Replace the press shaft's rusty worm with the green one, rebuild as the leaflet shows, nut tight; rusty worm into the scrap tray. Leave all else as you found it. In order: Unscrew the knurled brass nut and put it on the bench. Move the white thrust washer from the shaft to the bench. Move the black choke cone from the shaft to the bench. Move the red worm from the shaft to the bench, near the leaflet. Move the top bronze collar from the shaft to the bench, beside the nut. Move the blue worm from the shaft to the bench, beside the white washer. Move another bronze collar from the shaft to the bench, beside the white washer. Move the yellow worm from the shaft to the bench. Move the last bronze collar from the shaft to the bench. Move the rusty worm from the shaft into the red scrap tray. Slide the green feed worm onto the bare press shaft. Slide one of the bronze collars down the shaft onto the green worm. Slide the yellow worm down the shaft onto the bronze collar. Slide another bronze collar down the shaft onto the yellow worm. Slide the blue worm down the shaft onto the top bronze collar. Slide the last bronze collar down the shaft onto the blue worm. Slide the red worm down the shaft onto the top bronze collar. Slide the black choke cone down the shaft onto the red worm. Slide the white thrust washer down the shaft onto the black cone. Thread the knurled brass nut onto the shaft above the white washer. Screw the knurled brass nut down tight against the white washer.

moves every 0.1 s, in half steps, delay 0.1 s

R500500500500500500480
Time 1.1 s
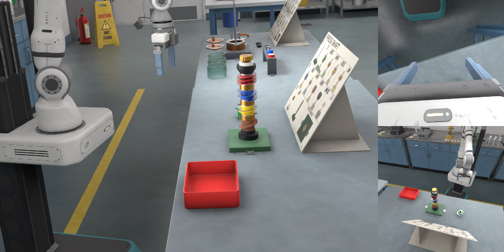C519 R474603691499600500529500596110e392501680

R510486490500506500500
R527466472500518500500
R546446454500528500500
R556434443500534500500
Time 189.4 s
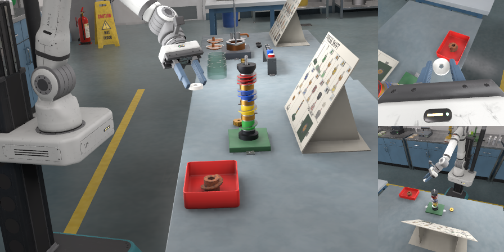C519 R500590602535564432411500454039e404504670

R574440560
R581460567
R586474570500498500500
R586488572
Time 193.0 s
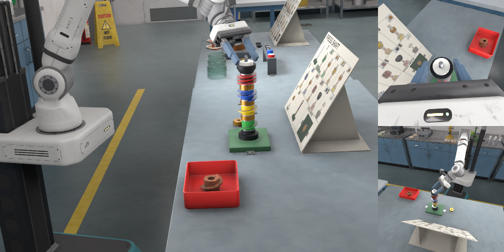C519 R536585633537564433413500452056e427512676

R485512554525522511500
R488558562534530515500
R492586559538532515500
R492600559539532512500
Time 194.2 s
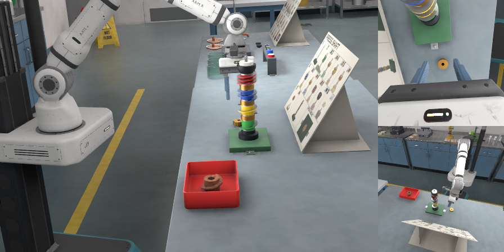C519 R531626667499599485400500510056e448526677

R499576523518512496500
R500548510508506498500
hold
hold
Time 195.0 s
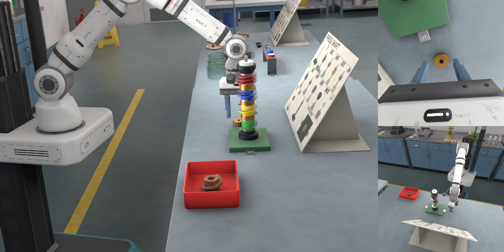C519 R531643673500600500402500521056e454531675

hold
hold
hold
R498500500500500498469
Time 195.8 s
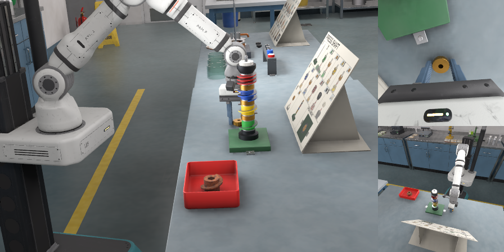C519 R531647673501600500402501521037e455533675

hold
R500494500
R500470500
R500440500500498500500
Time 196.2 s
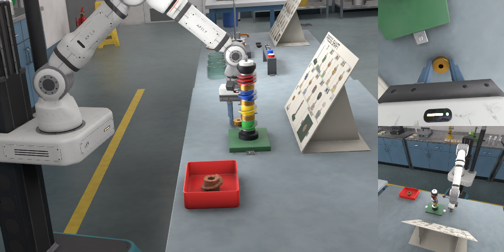C519 R531647673501600500402501521036e455533675

R500410500500488500500
R500394500500478500500
R500384500500470500500
R498384500500468502500
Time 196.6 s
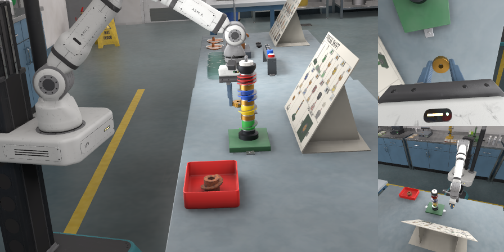C519 R531628673501600500401501511036e449527675

R500386498500466502500
R501386496500464500500
R501386487500460500500
R501388477500456500500
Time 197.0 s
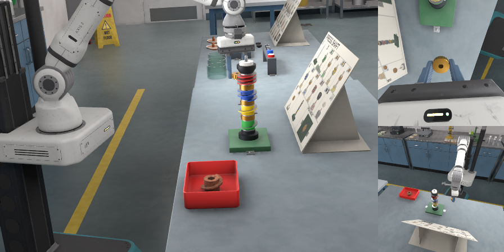C519 R531604672501600501401501486036e441521675

R504394460500452500500
R505404446498446500500
R507420427498442500500
R510440410498438500500
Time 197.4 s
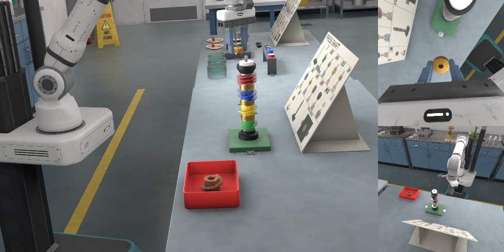C519 R532583664500600500413500451036e439519673

R511464396500440500500
R512482391500442500500
R510496400500452500500
R508504419498462500500
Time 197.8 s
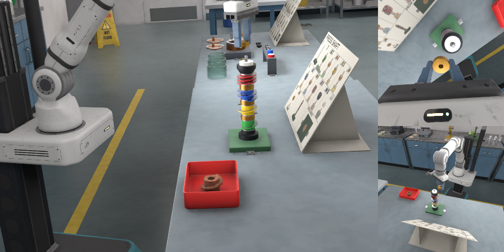C519 R535576642500600501440501420036e443523664

R504504452498478500500
hold
hold
R498500502
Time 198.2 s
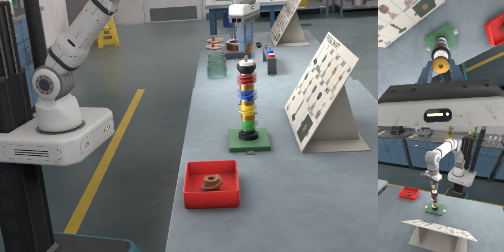C519 R536577634500600501451500413036e446527659

hold
R500504500
R498508500
R498512500
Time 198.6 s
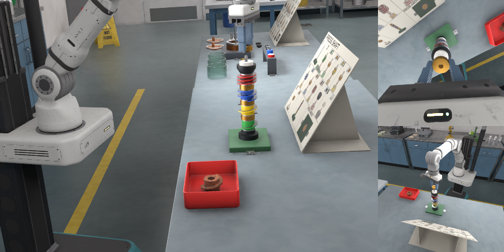C519 R535578634500600500451500413036e446526659

R498510500
R500510500
R500510500
R500510500
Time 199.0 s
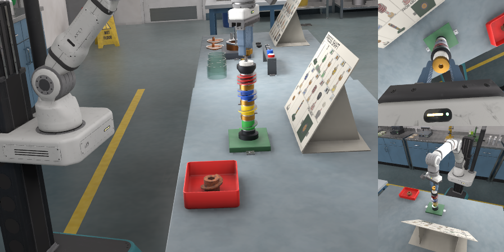C519 R535581634500600500451500413036e446526659

R500510500
R498510500
R498510500
R500506500
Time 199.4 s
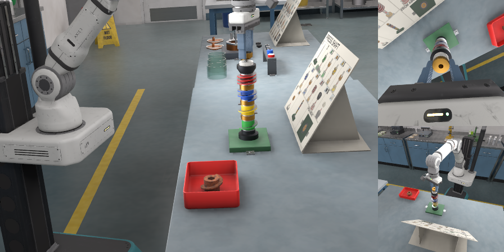C519 R535583634500600500451500413036e445526659

R500502500
hold
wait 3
R500502500500514500500
R500502500500560500500
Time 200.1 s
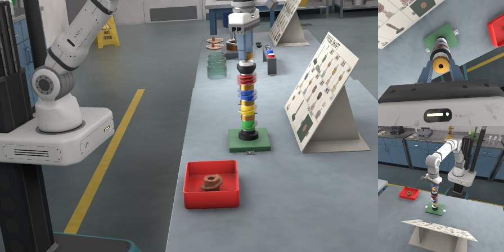C519 R535583634500600501451500413036e445526659

R500502500500602500500
R502502500500624500500
R502502500500628500500
R502502500502626498500
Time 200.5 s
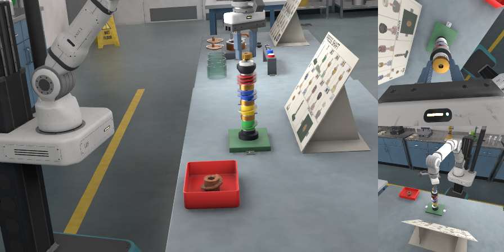C519 R535583634500600500411500455036e446526659

R502502500502626498500
R500502500502626498500
R500502500502628498500
R500502500500628498500
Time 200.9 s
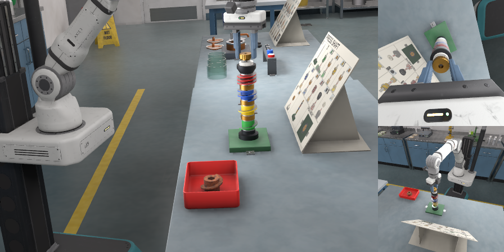C519 R535583634500600500414500552036e446526659

R500502500500626498500
R500502500500626498500
R500502500500626498500
R500502500500626498500
